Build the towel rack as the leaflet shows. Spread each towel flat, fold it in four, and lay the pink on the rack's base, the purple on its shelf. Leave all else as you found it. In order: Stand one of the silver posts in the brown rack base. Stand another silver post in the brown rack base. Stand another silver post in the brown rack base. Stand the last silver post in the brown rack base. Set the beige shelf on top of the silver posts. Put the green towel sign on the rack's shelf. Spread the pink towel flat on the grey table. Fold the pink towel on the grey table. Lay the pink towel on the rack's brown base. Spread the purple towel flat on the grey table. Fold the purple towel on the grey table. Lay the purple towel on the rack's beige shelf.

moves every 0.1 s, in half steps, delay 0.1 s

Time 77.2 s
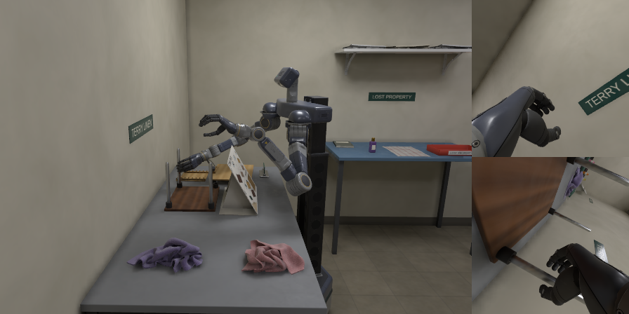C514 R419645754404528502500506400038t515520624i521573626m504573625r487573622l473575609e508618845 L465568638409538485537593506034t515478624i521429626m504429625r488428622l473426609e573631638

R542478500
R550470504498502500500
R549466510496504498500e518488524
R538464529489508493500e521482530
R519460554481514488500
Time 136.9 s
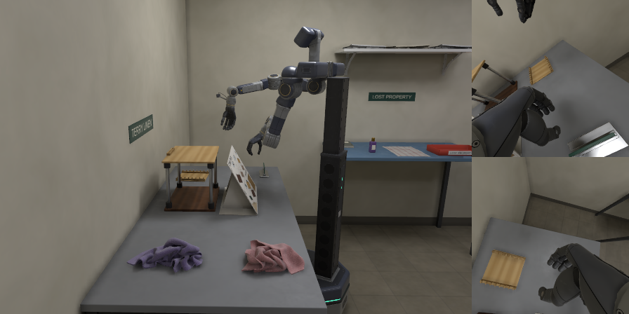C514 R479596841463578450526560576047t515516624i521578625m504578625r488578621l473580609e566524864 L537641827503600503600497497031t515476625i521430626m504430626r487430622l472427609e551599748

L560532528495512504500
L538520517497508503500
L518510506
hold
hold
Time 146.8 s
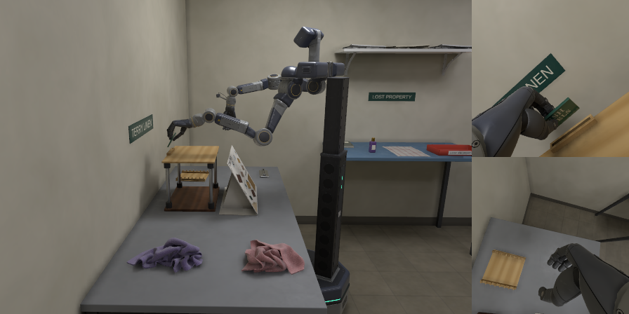C514 R479596841463578450526560576047t515516624i521578625m504578625r488578621l473580609e566524864 L416592715450587501586550491001t515463624i522446626m504447624r487449622l473450610e536590709

L507496505
hold
hold
hold
E508499
E529496
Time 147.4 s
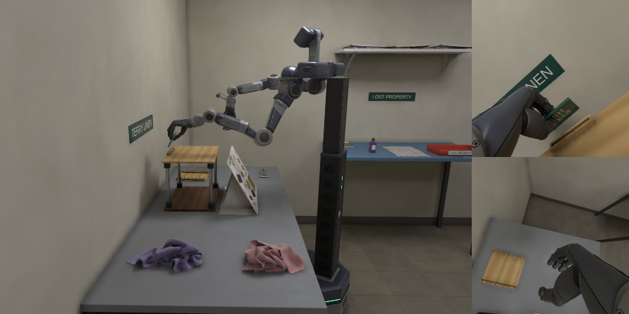C514 R479596841463578450526560576047t515516624i521578625m504578625r488578621l473580609e566524864 L416592715450587501586550491001t515463624i522446626m504447624r487449622l473450610e536591710

E560492
E593487
E620483
E636481
E641480
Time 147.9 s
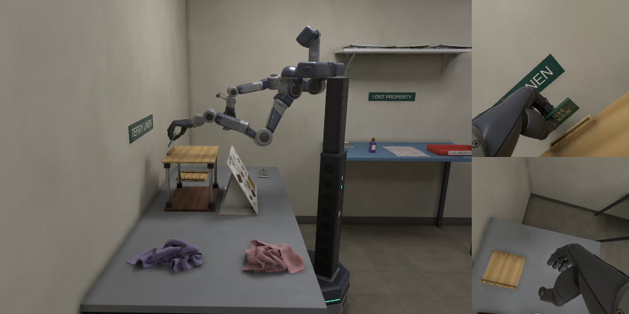C514 R479596841463578450526560576047t515516624i521578625m504578625r488578621l473580609e566524864 L416592715450587501586550491001t515463624i522446626m504447624r487449622l473450610e536591710

E632481
E612484
E581488
hold
hold
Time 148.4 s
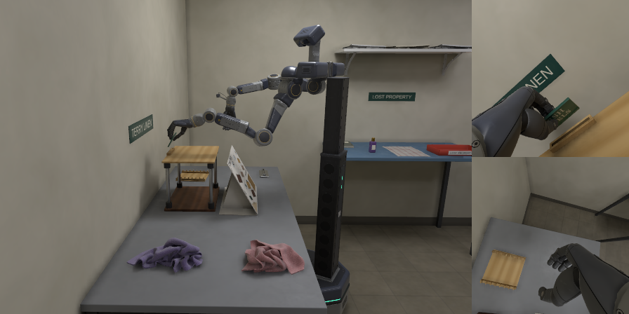C514 R479596841463578450526560576047t515516624i521578625m504578625r488578621l473580609e566524864 L416592715450587501586550491001t515463624i522446626m504447624r487449622l473450610e536591710

Lt499485495r501503498
hold
hold
hold
hold
L503500497496498498500
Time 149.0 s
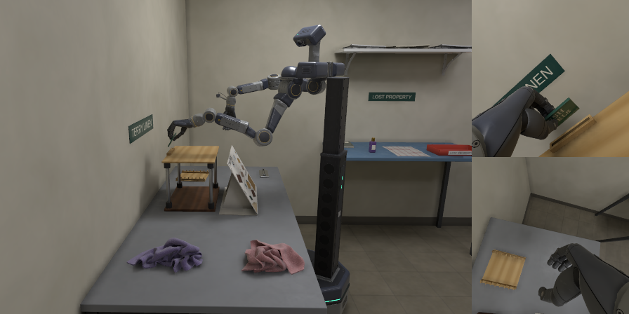C514 R479596841463578450526560576047t515516624i521578625m504578625r488578621l473580609e566524864 L416592715450587501586550491001t515463624i522446626m504447624r488450621l473450610e536591710

L504502491491498496500
L504506486485498494500
L502510484482496492500
L503510488483496493500
L504508491487498495500
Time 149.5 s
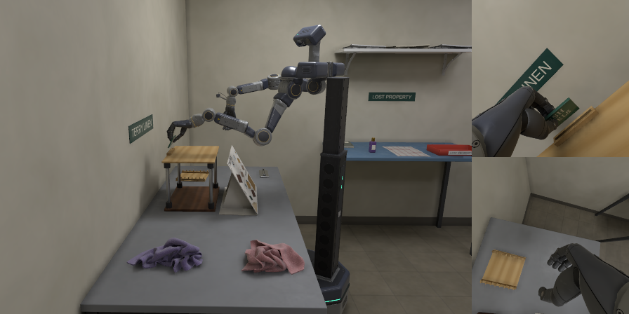C514 R479596841463578450526560576047t515516624i521578625m504578625r488578621l473580609e566524864 L417594712454588491589545488001t515463624i522446626m504447624r488450621l473450610e535590709

L503508497493498497500
L503508503
L504506510r500502499
L504504510499500497500
L502502510499500493500
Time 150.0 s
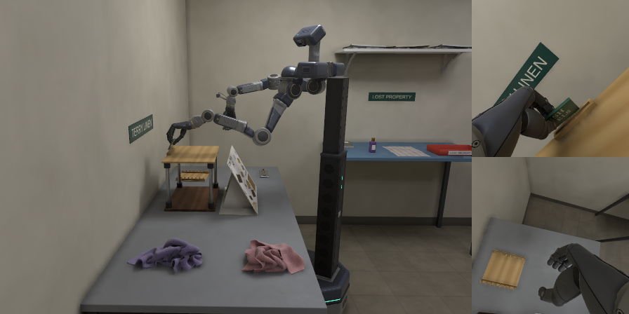C514 R479596841463578450526560576047t515516624i521578625m504578625r488578621l473580609e566524864 L417597712457589485590541487001t515463624i522446626m504447624r488449621l473450610e535590710

L502500512500500489500
L499498513500500485500
L497496512501500483500
L495496511500500480500
L494498510499500476500
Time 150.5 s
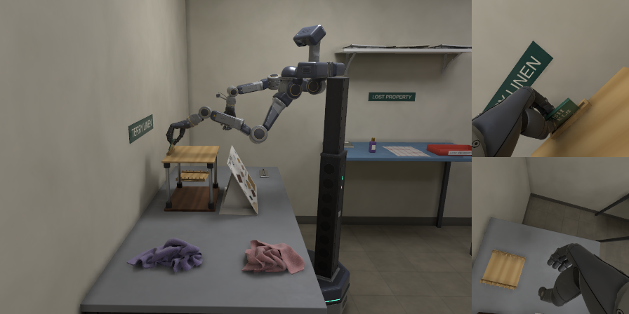C514 R479596841463578450526560576047t515516624i521578625m504578625r488578621l473580609e566524864 L416598714469594484595529487001t515463624i522446626m504447624r487449621l473450610e528584710

L491498511499500476500
L491498511500500478500
L493498512501500481500
L496498509504500486500
L499498508503502493500
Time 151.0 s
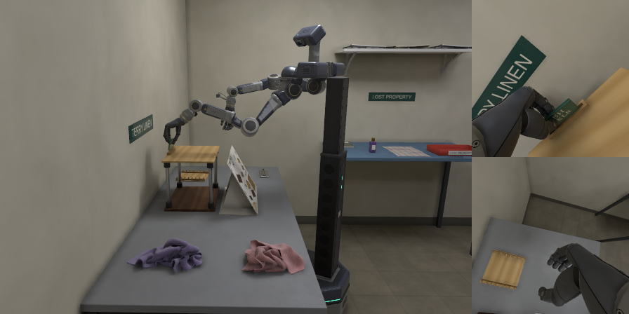C514 R479596841463578450526560576047t515516624i521578625m504578625r488578621l473580609e566524864 L414598717488598484599510487001t515463624i522447626m504447624r487449621l473450610e519576711

L501498507503502497500
L503498503507500499500
L503502499511500500500
L502504494513500501500
L503504493514500502500
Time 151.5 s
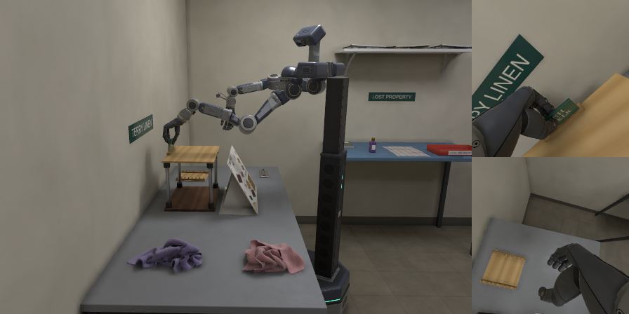C514 R479596841463578450526560576047t515516624i521578625m504578625r488578621l473580609e566524865 L413599718492599492599507486001t515463624i522446626m504447624r487449621l473450610e517574711

L503504493514502502500
L503504493513502501500
L502504494508500497500t500484494
L501504498502500494500
L498504499499500493500
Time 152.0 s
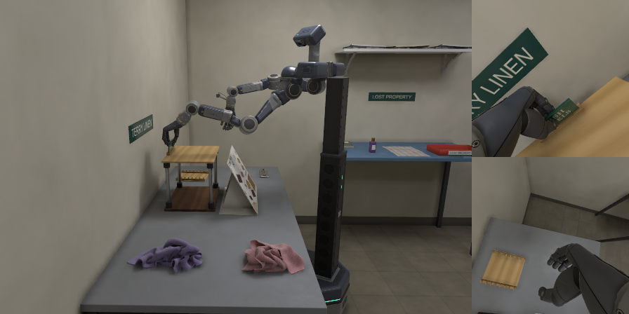C514 R479596841463578450526560576047t515516624i521578625m504578625r488578621l473580609e566524865 L413601717494600503599507486001t515463624i522446626m504447624r487449621l473450610e516573710

L499506497498500490500
L499504497499500493500
L501502498500500496500
hold
hold
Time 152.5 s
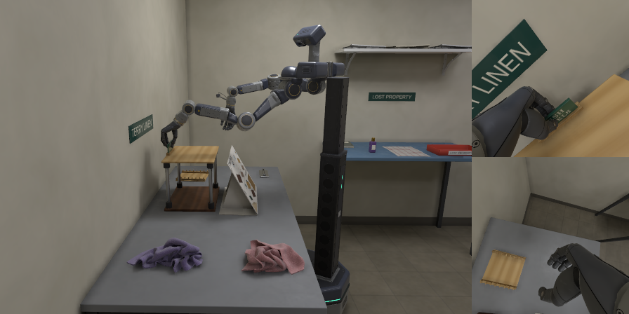C514 R479596841463578450526560576047t515516624i521578625m504578625r488578621l473580609e566524865 L412602716500600502599500486001t515463624i522446626m504447624r487449621l473450610e513569711

hold
hold
R507498503492502503500t500507500i500494500m500494500r500494500l500494500 Lt500490497i499506498m500502499r500501500
R512494507484506506500t500512500i500488500m500488500r500488500l500489500 Lt500498500i500501500m500501500r500501500
R518490514475508509500t500512500i500489500m500488500r500488500l500489500 Lt500501500i500499500m500499500r500499500l500499500
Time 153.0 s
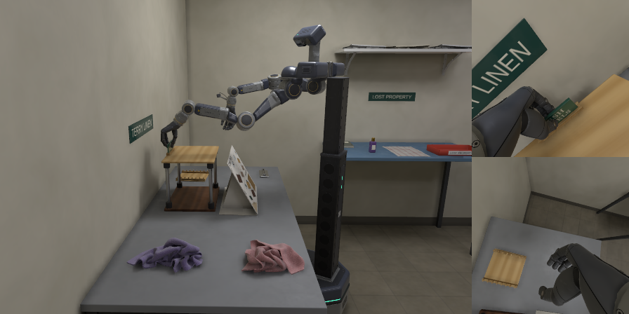C514 R480596841461576448526564573040t515519625i521574625m504575625r488574621l473576609e567524866 L412602716500600502599500486002t515463624i521446626m504447624r487449621l473450610e513569711

R523488518464510513500t500501500i501500500m501500500r500495500l500496500 Lt500502500i500498500m500497500r500497500l500497500
R527488522459514515500t500508498i500497499m500499499r500496500l500496500 L506500502t500503500i500496500m500496500r500495500l500496500
R528486521456514516500t500502500i500498500m500499500r500498500 L506498502t500506499i500491499m500493500r500491500l500491500
R527486518454514516500t501507499i500495500m500496500 L506496500t500505500m500493501r500491500l500487500
R527486518454514516500t501512496i500493498m500495499 L505492498t500502500i500495500r500493500l500490500
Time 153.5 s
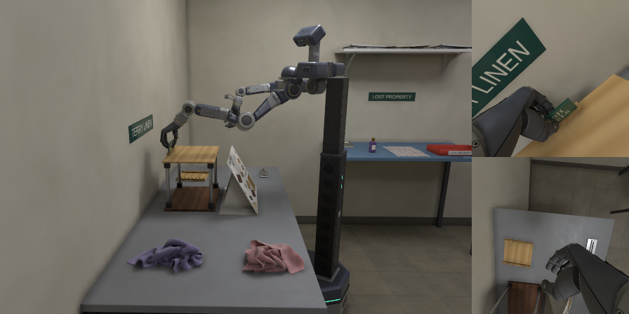C514 R485591845446547431522588542021t515530624i521566625m504567625r488564621l472566609e582531881 L412603716500600502599500486014t515469624i522439625m504441624r487442621l473443609e514569711

R527486518456514516500t500499500i500501500m500501500 L505482498l500494500
R527486518456514516500t500503499i500499500m500499500 L506472500i499500500m500499500
R527488518454514516500t499494503i500501502m500499501 L513462501m500499500
R526488515454514516500t500501500i500499500m500499500 L522450500i500501500
R526488515455514518500t501510497i500495498m500497499 L537442500
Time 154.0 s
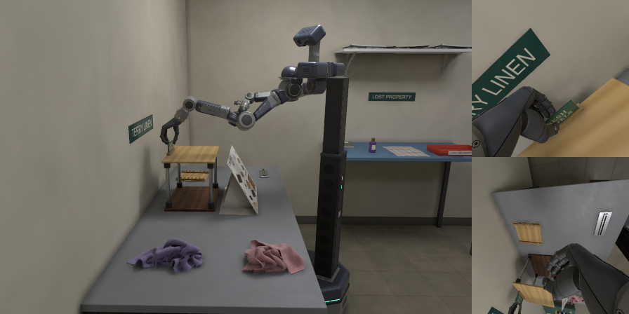C514 R491586850431507428511599498015t515533624i521563625m504564625r488564621l472566609e600547889 L414596716500600502599500486018t515470624i521436625m504437625r487437621l473434609e514569710

R526486515456516516500t500497500i500500501m500499500 L550438504e514510482
R527486513455516514500t499494502i500502501 L560438517500504504500
R525486513455516509500 L565438532502506510500
R523486512456516507500 L566442554505510513500
R523486512455518505500 L566444571506514518500
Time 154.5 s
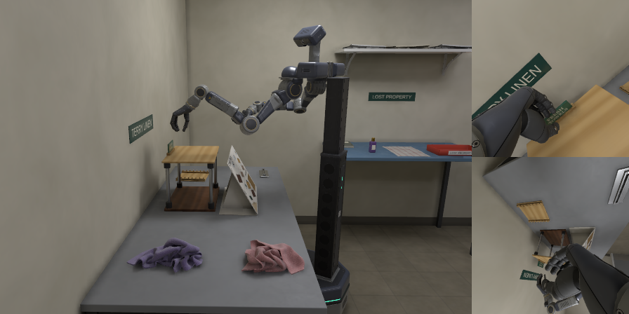C514 R497581855422466448494588453017t515531625i521563625m504563625r488564621l472566609e617570884 L430578723492600503598508482018t515470624i521437626m504437625r487437621l473434609e520576707

R523486512455520503500 L566444580507516520500
R524486510455518503500 L567444582509516521500
R524484510455518503500 L568444581509516521500
R524484510454518502500 L568446581509516521500e515518515
R522484509454518502500 L567446582509516521500e511514515
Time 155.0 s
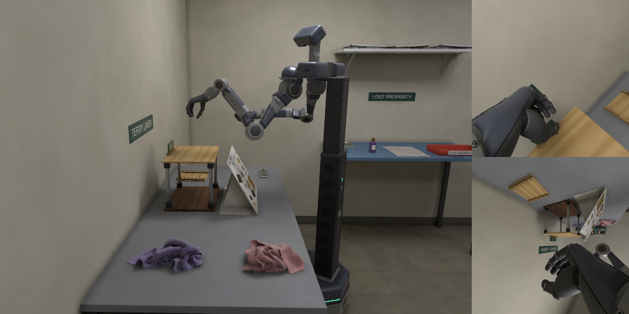C514 R503576860416449482481559422018t515530625i521563625m504563625r488564621l472566609e628583873 L447563745473595513591530470018t515470624i521437626m504437625r487437621l473434609e526584712

R522482509455520503500 L566446580509516521500e507512520
R522482509455518505500 L566446580509516521500e502508520
R522482509455518505500 L564446579508516523500
R522480509455518503500 L562448576507514520500
R520480509455518503500 L558454568507514518500
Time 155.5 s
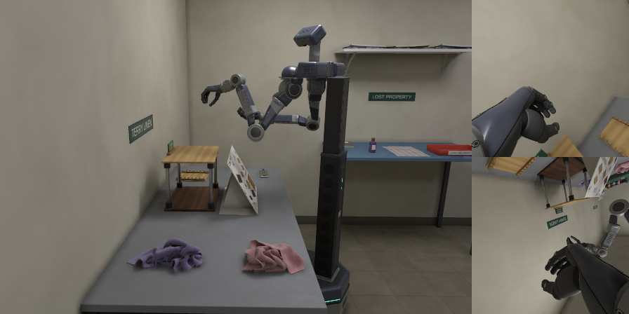C514 R508572864418446517465524409018t515530625i521563625m504563625r488564621l472566609e635593861 L463549766458588523578548461018t515470624i521437626m504437625r487437621l473434609e527586716

R520480509454518500500 L546464552505510515500
R522478509452516500500 L530476532502506510500
R523476512452514500500e518514458 L514488514502504505500
R523474512455512499500e517508466
R523474512453512498500e514508467
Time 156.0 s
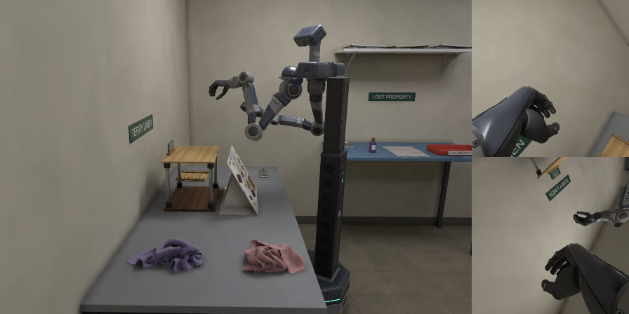C514 R514566868423462551451483414018t515530625i521563625m504563625r488564621l472566609e640599845 L471542776451582529570557457018t515470624i521437626m504437625r487437621l473434609e525585721

R525476513453514498500
R524476515453514498500
R524474515453512498500
R524472515453512498500
R523472516453514498500
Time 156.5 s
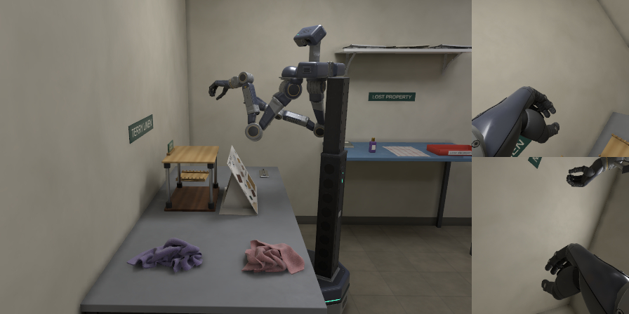C514 R520561873430493571441450437018t515530625i521563625m504563625r488564621l472566609e643601838 L471542776451582529570557457018t515470624i521437626m504437625r487437621l473434609e525586721

R523474518453514498500
R523474518453512498500
R525474519453512498500
R526474522452512495500
R529470525452510495500 L504498500
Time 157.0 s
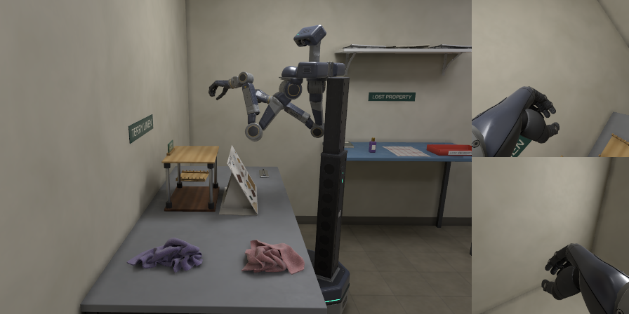C514 R526555879439529574434430473018t515530625i521563625m504563625r488564621l472566609e639601838 L470542776451582529570557458018t515470624i521437626m504437625r487437621l473434609e525586721

R530468526451508497500
R531468528451508497500
R531468528452508495500
R531470528452508495500
R530470528452508495500e478444579
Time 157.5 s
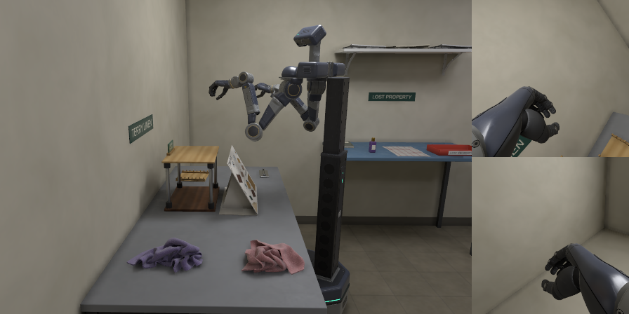C514 R534547886446563556430429511018t515530625i521563625m504563625r488564621l472566609e631594859 L471542777451582529570557457018t515470624i521437626m504437625r487437621l473434609e525586721

R529472525454508496500e481444570
R527474524458508496500
R521480517468506498500
R515486511479504498500
R508494506490502498500
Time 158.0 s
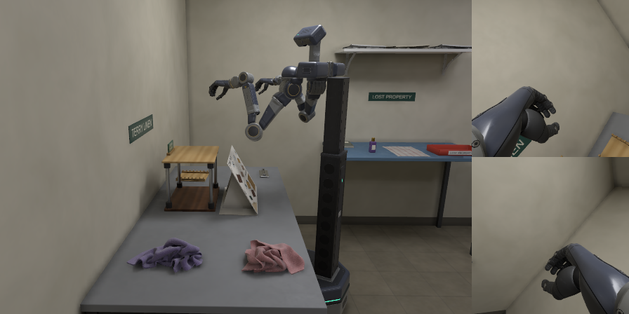C514 R540542891451581532430441541018t515530625i521563625m504563625r488564621l472566609e626581876 L471542777451582529570557457018t515470624i521437626m504437625r487437621l473434609e525586721

hold
R503498499
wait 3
L501500498
L502500496
hold
hold
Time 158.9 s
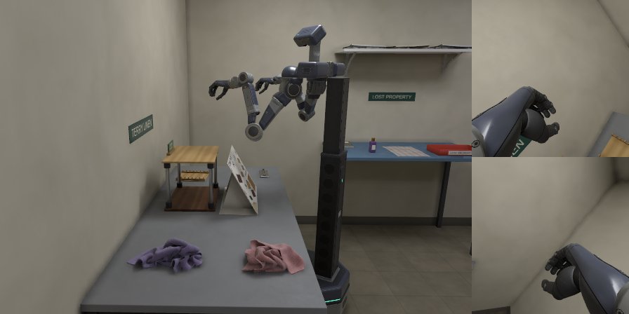C514 R541541892451582530430443542018t515530625i521563625m504563625r488564621l472566609e626579878 L471542776451582529570557457018t515470624i521437626m504437625r487437621l473434609e525586721

hold
B500501500
B498504502
B496510504
B494515506
B492520507
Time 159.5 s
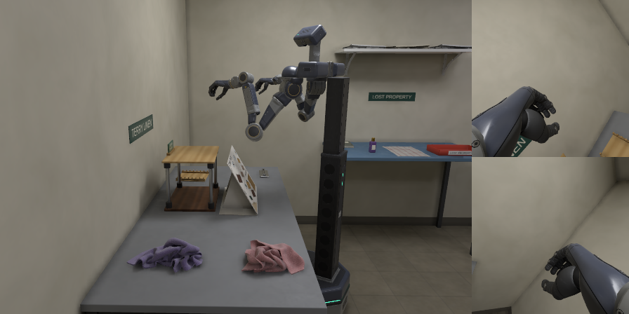C514 R540542889451582529429443542018t515530625i521563625m504563625r488564621l472566609e625579875 L470542773451582528571557458018t515470624i521437626m504437625r487437621l473434609e525586718

L498500488 B490525509
B488530511
B487533513
B485537514
B483542516
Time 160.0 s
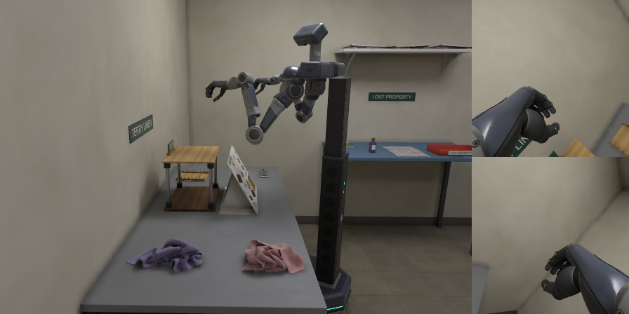C514 R532541868450582527428443539018t515530625i521563625m504563625r488564621l472566609e618579860 L467542749450582527572557461018t515470624i521437626m504437625r487437621l473434609e525586699

B481546517
B480549519
B479552520
B477555521
B476558522
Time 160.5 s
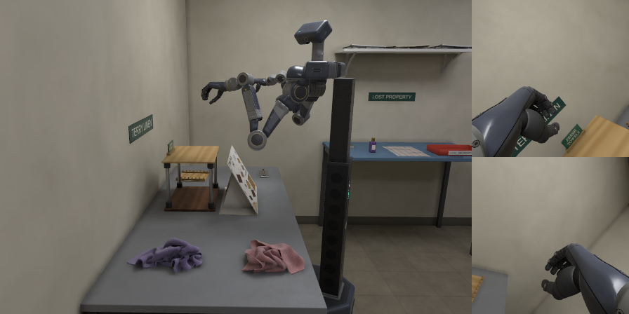C514 R521541832448582524425443533018t515530625i521563625m504563625r488564621l472566609e608579832 L465542709448582523575557466018t515470624i521437626m504437625r487437621l473434609e526586665

B475560523
B474562524
B473564524
B473565525
B473566525
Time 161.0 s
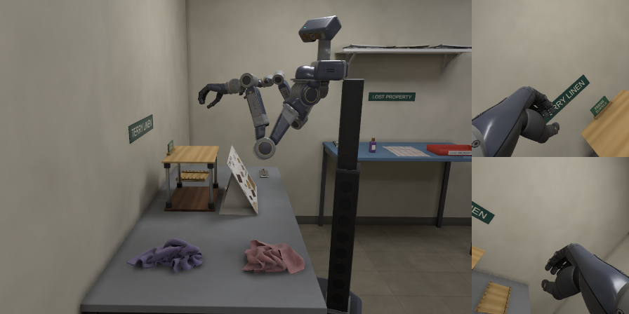C514 R509541781446582518422443526018t515530625i521563625m504563625r488564621l472566609e596579786 L467542653446582518578557474018t515470624i521437626m504437625r487437621l473434609e532586610

B472567525
B472567525
B472566526
B473566525
B473565525
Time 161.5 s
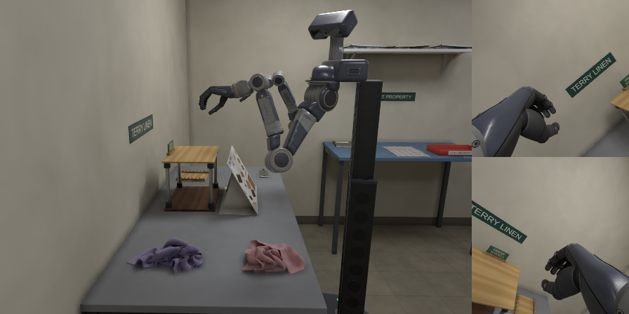C514 R504541735445582513420443519018t515530625i521563625m504563625r488564621l472566609e590579752 L473542603444582513580557481018t515470624i521437626m504437625r487437621l473434609e541586572

B474563524
B474562524
B475560523
B476557522
B478555520
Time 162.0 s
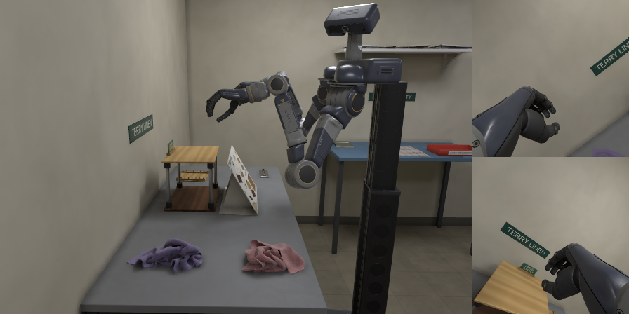C514 R503541682443582508419443510018t515530625i521563625m504563625r488564621l472566609e586579704 L485542548443582507581557489018t515470624i521437626m504437625r487437621l473434609e557586520

B479552519
B480548519
B481545518
B483541516
B485537513
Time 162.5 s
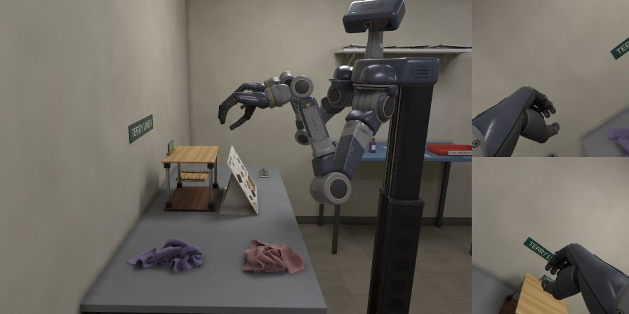C514 R505541646443582504418443505018t515530625i521563625m504563625r488564621l472566609e587579674 L497542511443582503582557495018t515470624i521437626m504437625r487437621l473434609e571586488

B487533512
B489528511
B491523509
B493519507
B494514505
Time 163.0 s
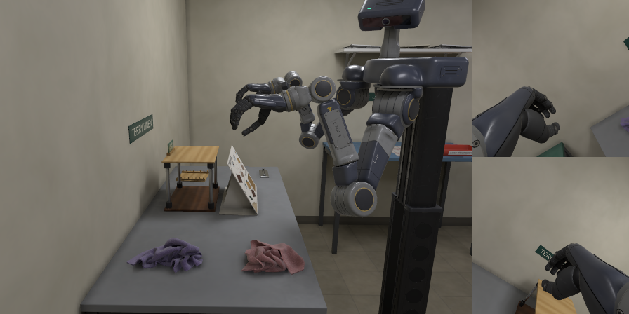C514 R507541627443582502418443502018t515530625i521563625m504563625r488564621l472566609e588579659 L504542492443582501582557498018t515470624i521437626m504437625r487437621l473434609e578586473

B496509503
hold
hold
hold
hold
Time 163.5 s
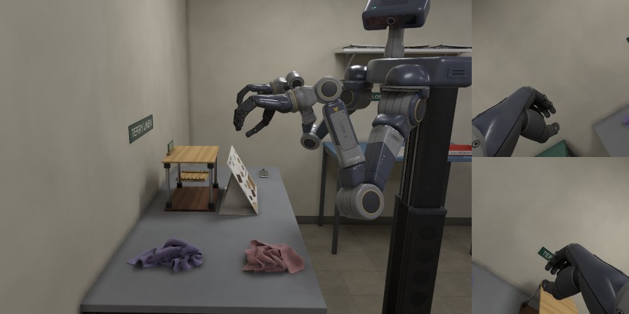C514 R508541623443582501418443501018t515530625i521563625m504563625r488564621l472566609e588579654 L505542488443582501582557499018t515470624i521437626m504437625r487437621l473434609e581586468

hold
hold
hold
hold
hold
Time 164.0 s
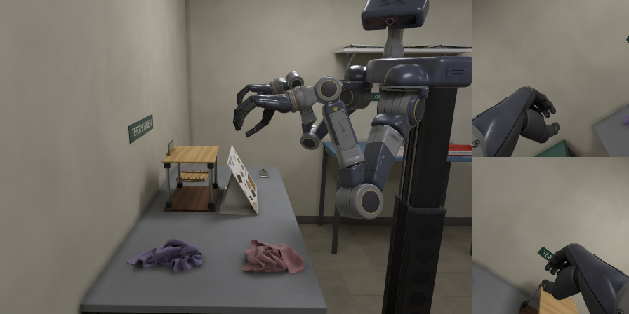C514 R508541623443582501418443501018t515530625i521563625m504563625r488564621l472566609e588579654 L506542488443582501582557499018t515470624i521437626m504437625r487437621l473434609e581586468

hold
R503502500 L503500500
R504510499e500510500 L504510499e500510500
R504522499e498524501 L504524499e500524500
R502534499e497536500 L502536499e498536501
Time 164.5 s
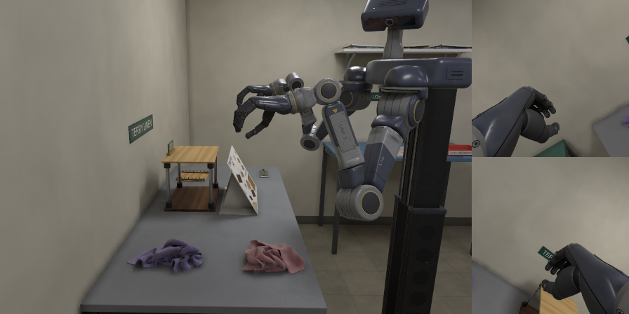C514 R508544623443582501418443501018t515530625i521563625m504563625r488564621l472566609e589582654 L506545488443582500582557499018t515470624i521437626m504437625r487437621l473434609e581589468

R502546499e502546496 L502544499e504546505
R503550500e505550494 L503548500e506548505
R503546500e505546496 L503546500e505546504
R503540500e500540500 L503540500e501542502
R503536500e497538500 L503538500e499538498
